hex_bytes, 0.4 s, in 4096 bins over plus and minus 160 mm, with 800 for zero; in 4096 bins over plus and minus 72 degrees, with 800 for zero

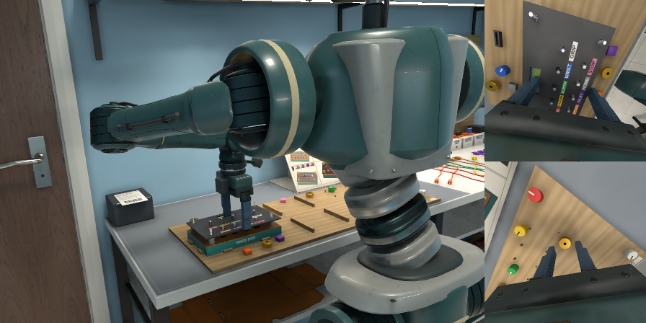R 428 395 1301, 0 100 1, 97 1 -24, 38. L -37 384 962, 1 100 -2, 49 -2 -87, 93. Base. Camera 448, -1 24 97, 100 6 0

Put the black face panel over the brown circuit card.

800800800800800800A7E8017FD80B800800800046800800800
